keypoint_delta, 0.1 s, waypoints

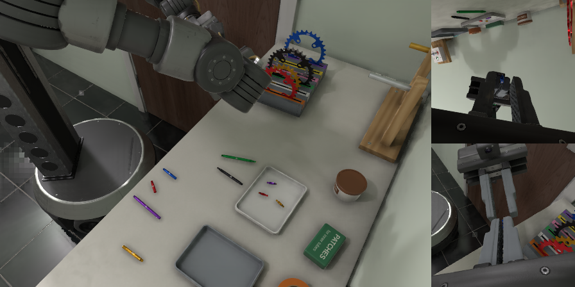R 2 447 584, -15 48 86, 83 -42 38, 4. L -8 458 620, 49 17 -86, 82 -42 38, 20. Camera 594, -2 78 63, 100 3 0

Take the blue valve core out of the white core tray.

R500500499505498502497502499 L502501498494503496506498502
